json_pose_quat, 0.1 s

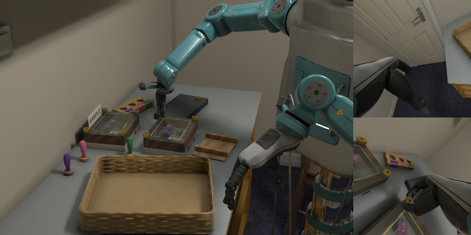R 318 -601 864, 1 0 -100, -38 -92 -1, 16, tips 15 31 124, 24 61 125, 7 63 125. L 478 233 1057, 0 0 -100, -100 0 0, 96, tips 15 12 123, 21 -106 124, 4 -106 125. Base. Camera 917 810 1547, -39 -82 -42, -90 43 -1
{"right": {"position": [0.318, -0.601, 0.864], "rotation": [0.002, -0.981, 0.195, -0.005], "gripper": 0.016, "thumb": [0.015, 0.031, 0.124], "index": [0.024, 0.061, 0.125], "middle": [0.007, 0.063, 0.125]}, "left": {"position": [0.478, 0.233, 1.057], "rotation": [0.000, -0.707, 0.707, 0.000], "gripper": 0.096, "thumb": [0.015, 0.012, 0.123], "index": [0.021, -0.106, 0.124], "middle": [0.004, -0.106, 0.125]}, "base": [0.000, 0.000, 0.000]}

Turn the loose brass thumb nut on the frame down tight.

{"right": {"position": [0.318, -0.602, 0.864], "rotation": [-0.003, -0.902, 0.431, -0.003], "gripper": 0.002, "thumb": [0.018, 0.051, 0.117], "index": [0.022, 0.050, 0.121], "middle": [0.006, 0.054, 0.121]}, "left": {"position": [0.478, 0.233, 1.056]}}
